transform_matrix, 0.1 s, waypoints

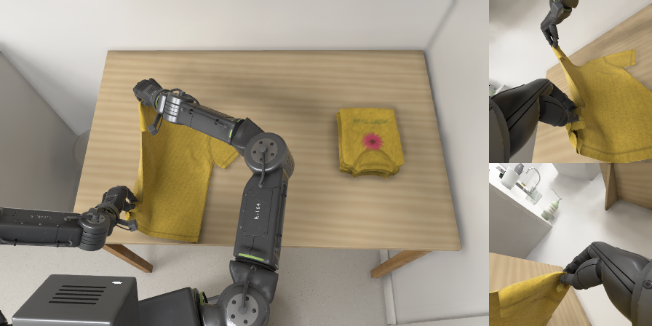R 713 -75 1000, 39 25 -89, 75 48 46, 0, tips 15 32 105, 17 45 106, 4 42 106, -10 38 103, -23 39 92. L 436 14 937, 7 -19 -98, -98 16 -10, 0, tips 10 -33 105, 17 -44 106, 6 -45 106, -11 -39 102, -23 -40 91. Base. Camera 20 -228 1952, 40 -7 -91, -26 -96 -4
right matrix: -0.540 0.746 0.389 0.713 0.842 0.479 0.249 -0.075 -0.001 0.462 -0.887 1.000; gripper: 0.000; thumb: 0.015 0.032 0.105; index: 0.017 0.045 0.106; middle: 0.004 0.042 0.106; ring: -0.010 0.038 0.103; little: -0.023 0.039 0.092
left matrix: -0.172 -0.983 0.071 0.436 -0.969 0.156 -0.190 0.014 0.176 -0.101 -0.979 0.937; gripper: 0.000; thumb: 0.010 -0.033 0.105; index: 0.017 -0.044 0.106; middle: 0.006 -0.045 0.106; ring: -0.011 -0.039 0.102; little: -0.023 -0.040 0.091
base: 0.000 0.000 0.000

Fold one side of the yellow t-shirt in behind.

right matrix: -0.534 0.751 0.389 0.717 0.845 0.475 0.245 -0.061 0.000 0.460 -0.888 0.990; thumb: 0.018 0.067 0.085; index: 0.016 0.023 0.097; middle: 0.004 0.030 0.100
left matrix: -0.171 -0.983 0.070 0.438 -0.969 0.155 -0.190 0.024 0.176 -0.101 -0.979 0.927; thumb: 0.018 -0.069 0.085; index: 0.016 -0.024 0.096; middle: 0.004 -0.033 0.100; ring: -0.011 -0.038 0.103
base: 0.000 0.001 0.000
